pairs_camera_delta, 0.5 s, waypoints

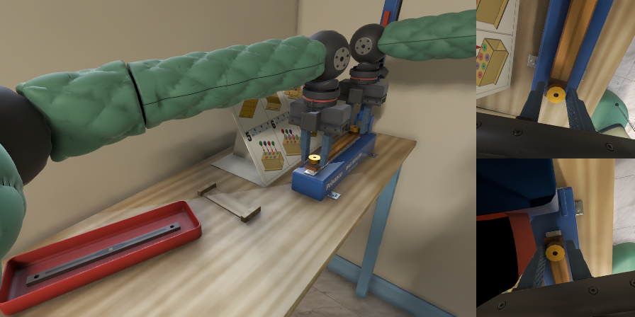R 318 -85 733, 4 88 47, 77 27 -58, 32. L 167 -3 590, 5 88 47, 77 27 -58, 32. Camera 369, -5 -88 -47

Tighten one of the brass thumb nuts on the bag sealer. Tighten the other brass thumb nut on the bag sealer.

R: position x=-1 y=+0 z=+1 rotation rx=-1.9 ry=-33.8 rz=-18.0 grip=-12 | L: position x=+0 y=+0 z=+0 rotation rx=-1.8 ry=-33.7 rz=-17.8 grip=-12
